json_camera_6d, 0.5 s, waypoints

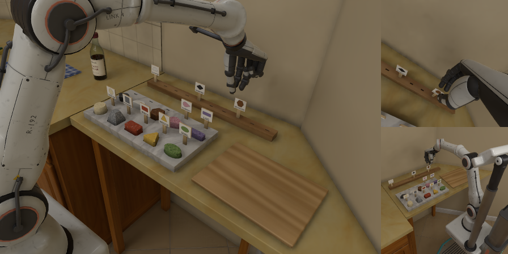R 153 -139 960, -2 79 61, 64 -46 61, 16, tips 21 48 177, 34 86 178, 9 85 178, -14 57 94, -31 55 84. Base. Camera 604, 4 -81 -58
{"arm": {"position": [0.153, -0.139, 0.960], "rotation": [-0.768, -0.403, 0.498, 0.640, -0.465, 0.612], "gripper": 0.016, "thumb": [0.021, 0.048, 0.177], "index": [0.034, 0.086, 0.178], "middle": [0.009, 0.085, 0.178], "ring": [-0.014, 0.057, 0.094], "little": [-0.031, 0.055, 0.084]}, "base": [0.000, 0.000, 0.000]}

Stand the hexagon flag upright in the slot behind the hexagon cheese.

{"arm": {"position": [0.180, -0.119, 0.996], "rotation": [-0.782, -0.392, 0.484, 0.623, -0.478, 0.619], "gripper": 0.017, "thumb": [0.022, 0.048, 0.177], "index": [0.034, 0.086, 0.178], "middle": [0.009, 0.085, 0.177], "ring": [-0.014, 0.057, 0.094], "little": [-0.030, 0.055, 0.084]}, "base": [0.000, 0.000, 0.000]}
